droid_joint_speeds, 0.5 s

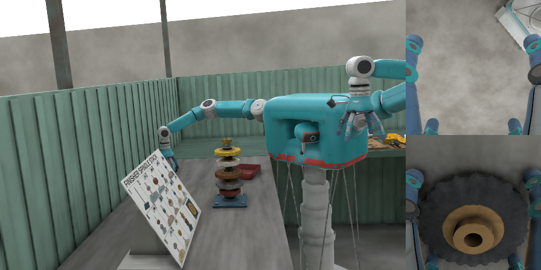R joints 46 90 -72 58 112 -66 -116, 370 -718 795, 1 1 -100, 0 100 1, 126, tips 0 -73 123, 72 0 123, 0 72 123, -72 0 123. L joints 126 103 -100 120 -61 99 -49, 330 395 1091, 0 0 -100, 0 -100 0, 126, tips 0 73 123, 73 0 123, 0 -73 123, -73 0 123. Torso joints 385. Base. Camera 1423 980 1324, -61 -78 -17, -78 62 -7

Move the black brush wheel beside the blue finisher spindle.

[0.00, 0.00, 0.00, 0.00, 0.00, 0.00, 0.00, 0.25, 0.000, 0.029, -0.001, -0.030, 0.000, -0.001, 0.000, -0.030, -0.001, 0.030, 0.000, -0.001, 0.00, 0.00, 0.00, 0.00, 0.00, 0.00, 0.00, 0.00, 0.000, 0.000, 0.000, 0.000, 0.000, 0.000, 0.000, 0.000, 0.000, 0.000, 0.000, 0.000, 0.000, 0.000, 0.000, 0.000]
